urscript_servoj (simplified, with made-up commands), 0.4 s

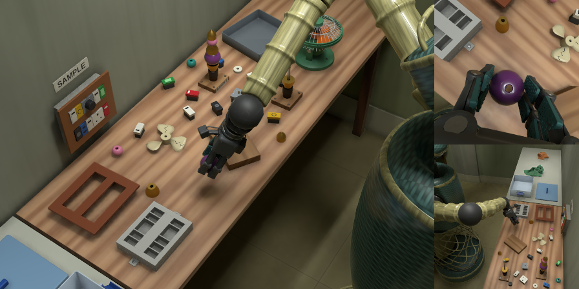R joints 122 25 54 126 75 49 80, 627 36 112, 38 18 -91, 43 -90 0, 52. Torso joints 531. Camera -86 901 1396, 42 -53 -73, -80 -60 -3
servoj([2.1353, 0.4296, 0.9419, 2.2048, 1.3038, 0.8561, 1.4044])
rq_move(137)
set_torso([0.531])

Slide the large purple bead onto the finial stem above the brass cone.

servoj([2.2226, 0.5887, 0.8681, 2.2616, 1.3379, 0.9158, 1.4444])
rq_move(154)
